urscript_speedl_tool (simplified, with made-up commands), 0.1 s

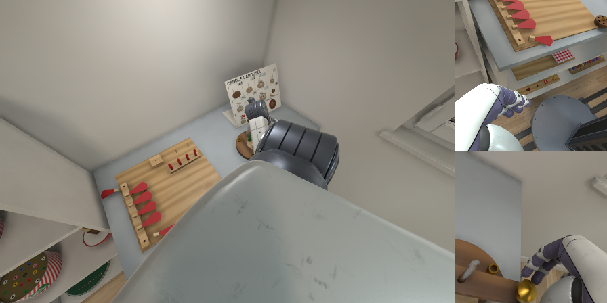R 211 590 513, 0 100 0, 97 0 26, 33, tips 15 23 124, 24 71 126, 6 71 125, -10 41 60, -22 41 55. L -262 515 -301, 68 74 1, 41 -37 -83, 96, tips 15 12 123, 21 -106 124, 4 -106 125, -13 -107 122, -28 -104 102. Base. Head -58 55. Camera 1521, 0 82 57, 100 0 0

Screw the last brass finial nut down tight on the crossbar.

right: speedl(in_tool([0.000, -0.004, -0.001, 0.00, -0.01, -2.02]), a=5)
right: rq_move(168)
right: set_thumb([0.000, 0.000, 0.000])
right: set_index([-0.001, 0.004, -0.011])
right: set_middle([0.000, 0.000, 0.000])
right: set_ring([0.000, 0.002, 0.012])
right: set_little([0.002, 0.010, 0.007])
left: speedl(in_tool([0.000, 0.000, 0.000, 0.00, 0.00, 0.00]), a=5)
left: rq_move(0)
left: set_thumb([0.000, 0.000, 0.000])
left: set_index([0.000, 0.000, 0.000])
left: set_middle([0.000, 0.000, 0.000])
left: set_ring([0.000, 0.000, 0.000])
left: set_little([0.000, 0.000, 0.000])
set_base([0.000, 0.000, 0.00])
set_head([0.00, 0.00])
